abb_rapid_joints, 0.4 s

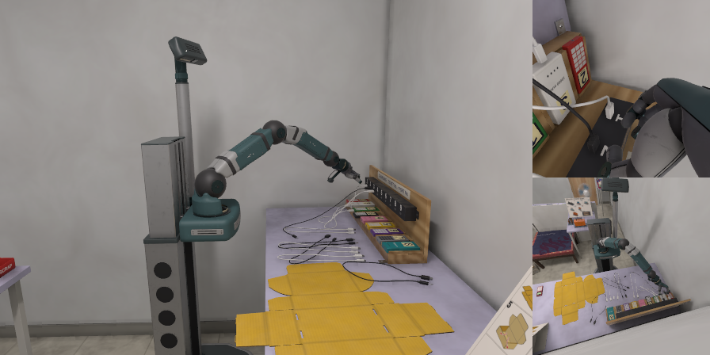R joints -37 54 66 -2 -65, 728 469 183, 80 -9 -60, 12 99 1, 16, tips 17 25 107, 17 68 108, 6 43 74. Torso joints 590. Base. Camera 286 -1302 580, -2 98 -20, 100 1 -3
MoveAbsJ [-36.8,54.0,65.7,-1.7,-65.3], vmax, fine, tool0;
g_MoveTo 15.8;
Set_thumb [16.9,25.1,106.9];
Set_index [17.1,68.3,107.9];
Set_middle [6.2,43.5,74.2];
Set_torso [589.7];
Set_base [0.0,0.0,0.0];

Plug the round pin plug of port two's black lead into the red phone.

MoveAbsJ [-36.8,53.4,63.2,5.9,-61.5], vmax, fine, tool0;
g_MoveTo 15.2;
Set_thumb [17.0,25.9,106.8];
Set_index [16.8,68.2,107.8];
Set_middle [6.2,43.6,74.2];
Set_base [-0.2,0.0,0.1];
